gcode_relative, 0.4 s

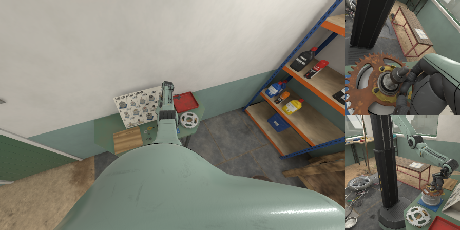R 619 -78 145, 7 -5 -100, -75 66 -8, 1, tips 23 40 129, 24 68 131, 8 54 76, -13 51 68. Base. Head -14 58. Camera 97 -17 992, 52 -13 -85, -24 -97 0

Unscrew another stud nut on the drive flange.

G91 G1 X1.7 Y-0.9 Z3.0 A-0.3 B0.2 C-24.2 S4.9
M100 (thumb) -0.1 -7.4 2.0
M100 (index) -0.9 8.0 2.4
M100 (middle) 0.0 -1.9 6.2
M100 (ring) 0.0 -2.3 3.8
